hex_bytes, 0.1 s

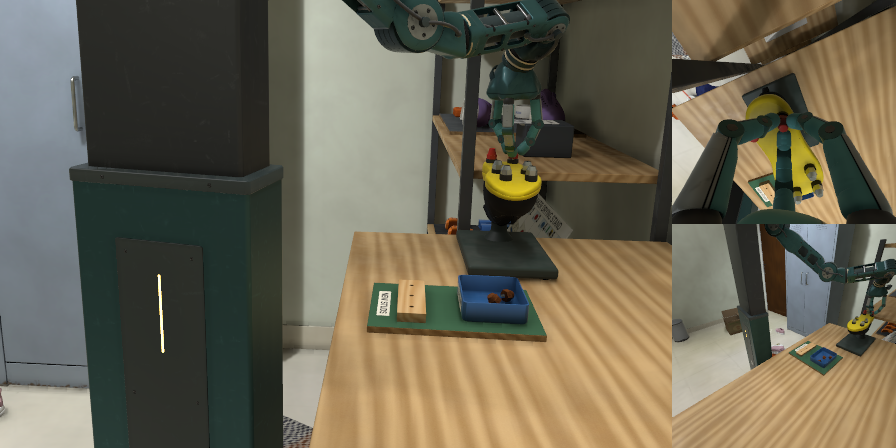R 338 191 1326, 9 99 5, 54 -1 -84, 11, tips 0 -15 153, 11 6 153, -12 7 153. Base. Camera 1207, 0 25 97, 100 -1 0

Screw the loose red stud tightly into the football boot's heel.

8007FD8057FA7F6A12FFF8008407E17C77DD7D88437DE7DD800800800
